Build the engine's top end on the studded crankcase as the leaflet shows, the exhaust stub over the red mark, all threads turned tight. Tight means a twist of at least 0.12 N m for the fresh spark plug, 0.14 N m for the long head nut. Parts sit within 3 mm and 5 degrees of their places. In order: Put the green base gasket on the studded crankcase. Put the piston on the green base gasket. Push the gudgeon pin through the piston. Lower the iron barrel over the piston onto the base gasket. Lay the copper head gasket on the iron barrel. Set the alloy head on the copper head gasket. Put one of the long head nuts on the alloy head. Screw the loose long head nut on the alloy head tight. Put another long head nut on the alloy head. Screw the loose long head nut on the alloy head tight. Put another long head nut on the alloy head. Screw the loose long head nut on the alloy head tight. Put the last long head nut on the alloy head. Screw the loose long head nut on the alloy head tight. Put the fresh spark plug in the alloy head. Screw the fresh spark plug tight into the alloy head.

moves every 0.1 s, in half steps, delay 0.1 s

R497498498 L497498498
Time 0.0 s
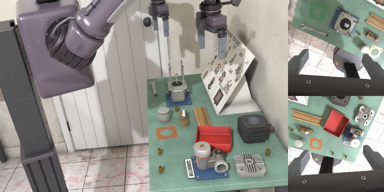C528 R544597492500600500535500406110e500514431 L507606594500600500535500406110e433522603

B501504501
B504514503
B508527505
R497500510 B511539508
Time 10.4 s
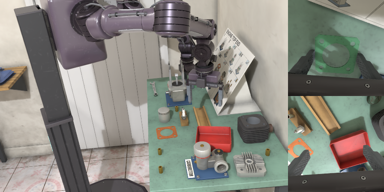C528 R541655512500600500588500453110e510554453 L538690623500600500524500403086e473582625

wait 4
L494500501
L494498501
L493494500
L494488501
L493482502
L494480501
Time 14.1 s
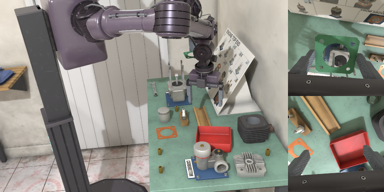C528 R541655512500600500588500453110e509554453 L540634592500600500506500400086e473543625

L415500478499508502500
L427512489
L442518495500504500500
L466522500
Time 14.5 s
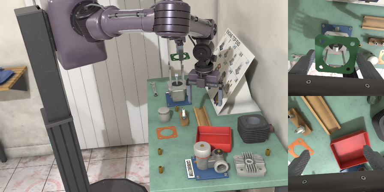C528 R541655512500600500588500453110e510554453 L523635588500600500501500400086e469542634

L486522499
L494516501
L497508500
hold
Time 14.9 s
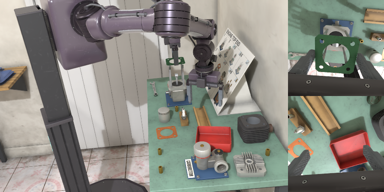C528 R541655512500600500588500453110e509554453 L520639587499600500500500400086e469544635

L496500502
hold
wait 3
L499498502
hold
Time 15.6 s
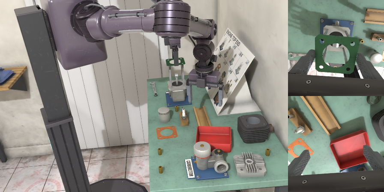C528 R541655512500600500588500453110e509554453 L521640588499600500500500400086e469544635

hold
hold
L497502500
L497506500
L497508500
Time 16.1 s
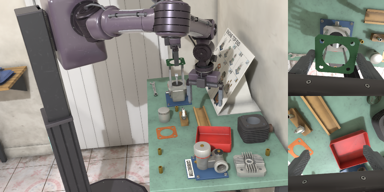C528 R541655512500600500588500453110e509554453 L521641588499600500500500400086e470545635

L497508500
L497508500
L497506500
L496506502
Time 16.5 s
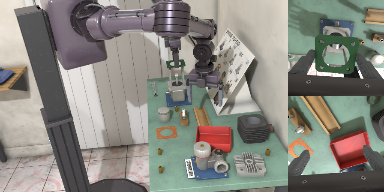C528 R541655512500600500588500453110e509554453 L521642587499600500500500400086e470546635

L496508502
L497510500
L497512500
L497516500
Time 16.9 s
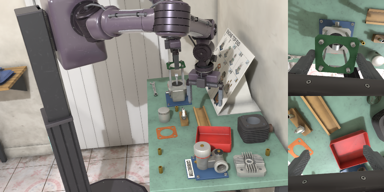C528 R541655512500600500588500453110e509554453 L521645587499600500500500400086e470547635

L496520502
L496524502
L497528500
L497532500e507514490
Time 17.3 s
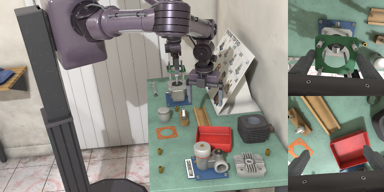C528 R541655512500600500588500453110e509554453 L521650587499600500500500400086e471551634

L499532502
L497532500
L497532500
L496528502
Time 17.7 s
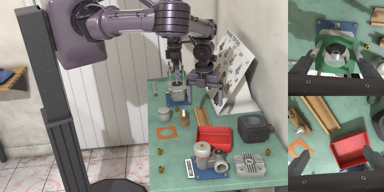C528 R541655512500600500588500453110e509554453 L521658587499600500500500400086e473555633

L496524502
L497520500
L497518500
L497518500
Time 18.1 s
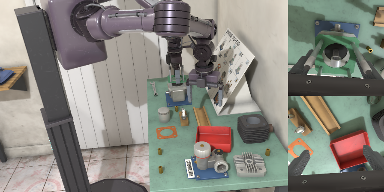C528 R541655512500600500588500453110e509554453 L521663588499600500500500400086e473558632

L497516500
L497514500
L497514500
L496512502
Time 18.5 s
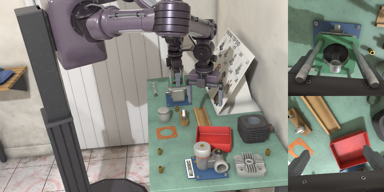C528 R541655512500600500588500453110e509554453 L521667587499600500500500400086e473560631

L496510502
L499506502
L497504500
hold
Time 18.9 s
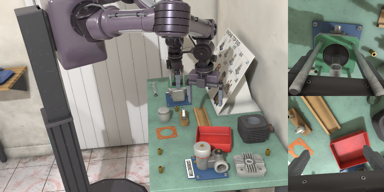C528 R541655512500600500588500453110e509554453 L521669587500600500500500400086e474561631

hold
L496500502500500500509
hold
hold
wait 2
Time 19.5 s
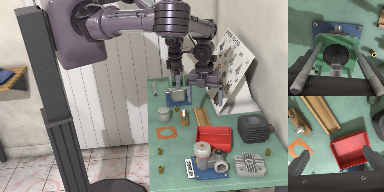C528 R541655512500600500588500453110e510554453 L521669588500600500500500400095e473561632

hold
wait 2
R485486511498484499460 L497474500e500484497
R470476520498466499460 L497448500e498464503
R455486534500446500460 L498424503
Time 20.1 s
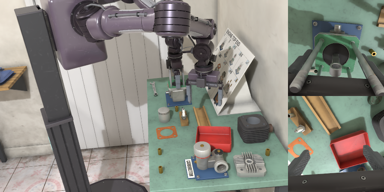C528 R539654513500600500592500460110e510553454 L521665587500600500500500400095e473557632

R441502544500428500500 L496408502
R437512546500420500474 L496394502
R441516544500416500500 L489394509500502500500e481440513
R443520540500414500500 L460426535500510500500e466448537
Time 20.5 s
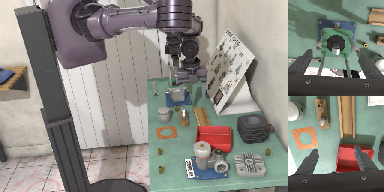C528 R528655522500600500599500514070e513552459 L520644588500600500500500400095e469545636

R443520540500414500500 L430462563500518500500
R445520542500416500500e523524536 L414488578500524500500
R445522544500416500500e523528539 L411500581499526502500
R443528540500414500500 L412508580499528502500
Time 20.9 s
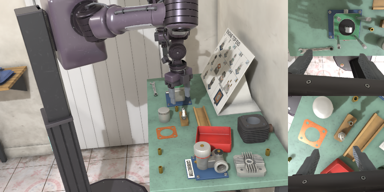C528 R516660531500600500570500571069e519556468 L505637601500600500485500401095e455539653

R446530540500416500500 L414512578502528501500
R449534537500422500500 L412518577502528501500
R454538533502430501500 L413522575500528500500
R466542522502450501500 L418528572500526500500
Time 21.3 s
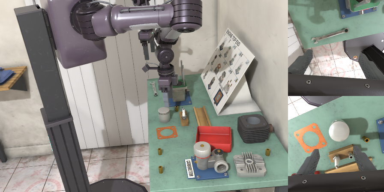C528 R504667540500600500515500599069e523560481 L487640619500600500464500407095e435541667

R482540511500472500500e507518537 L425534566500524500500e415520535
R493524502500488500500 L437538556502520501500e428528527
R498506499 L448542544502516501500e438544524
L464544529502512501500e460546518
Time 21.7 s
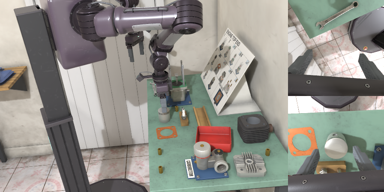C528 R501674542500600499495501600069e524562486 L471648632500600499449500414095e417549674

L479540515502510501500e483538510
L494522505
L498506499
L500498497
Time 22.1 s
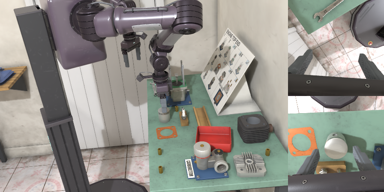C528 R501674542500600500496500600069e524562486 L467655636500600500444500417095e415554675

hold
hold
hold
L500498497
R500500497 L501498496
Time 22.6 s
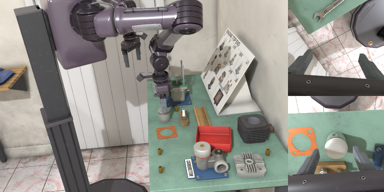C528 R501674542500600500496500600069e524562486 L467655636500600500444500417095e415554675

hold
hold
hold
R497516500
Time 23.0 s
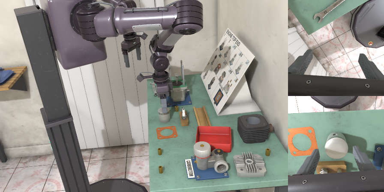C528 R501674542500600500496500600069e524562486 L468655635500600500444500417095e415554675

R494534501500498500500e502530504
R496540499e497544500
R498534499e498536496
R500518497e498518499
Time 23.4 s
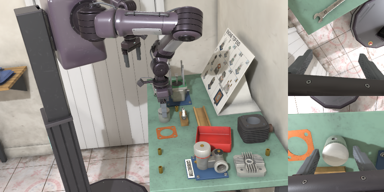C528 R500682543500600500495500600069e524570486 L468655635500600500444500417095e415554675

R500504497e499504502
hold
L498500499
R498500499500500500460
R498500499500500500460
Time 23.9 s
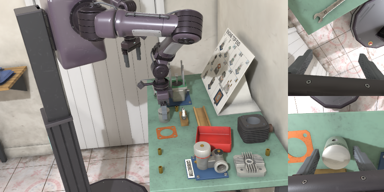C528 R501682542500600500495500600069e524570486 L468655635500600500444500417095e415554675

R498498499500500500460
R498498499
R498498499501500498460
R498500499501500498490
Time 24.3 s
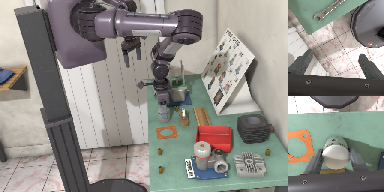C528 R501682542500600500495500600051e524570486 L468655635500600500444500417095e415554675

R498496499500500500490
R498474499500500500490
R500448500
R500424503500502500500
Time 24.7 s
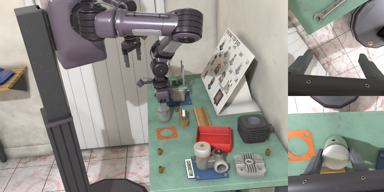C528 R501677543500600500495500600051e524567485 L468655635500600500444500417095e415554675

R502406507
R507394518e499440502
R513390529500502500500e498432513
R518394543
